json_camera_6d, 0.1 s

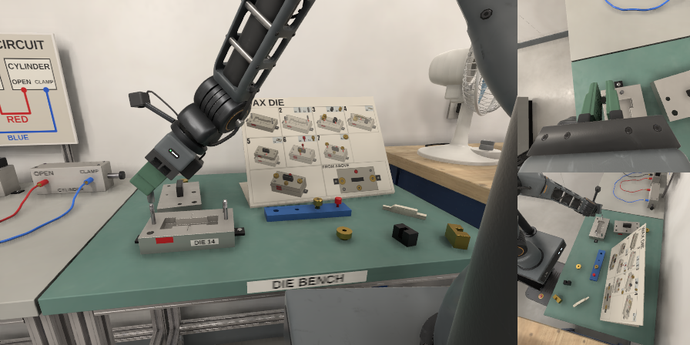R -195 16 437, -73 67 13, -10 -29 95, 11. Base. Camera 276, -1 -95 -30
{"arm": {"position": [-0.195, 0.016, 0.437], "rotation": [-0.678, -0.679, -0.282, -0.103, -0.293, 0.951], "gripper": 0.011}, "base": [0.000, 0.000, 0.000]}

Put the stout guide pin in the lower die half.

{"arm": {"position": [-0.203, 0.039, 0.440], "rotation": [-0.674, -0.679, -0.292, -0.118, -0.291, 0.949], "gripper": 0.000}, "base": [0.000, 0.000, 0.000]}
